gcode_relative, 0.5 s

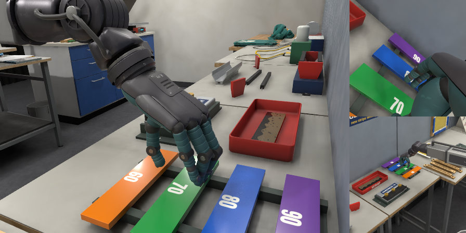R 712 -279 63, 0 0 -100, 87 -50 0, 57, tips 15 12 122, 21 84 123, 4 83 123, -12 83 120, -27 85 106. Base. Camera 686 -621 262, 5 94 -35, 100 -7 -4

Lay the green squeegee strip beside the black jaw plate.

G91 G1 X3.1 Y-3.7 Z-31.2 A0.0 B0.0 C0.0 S56.9
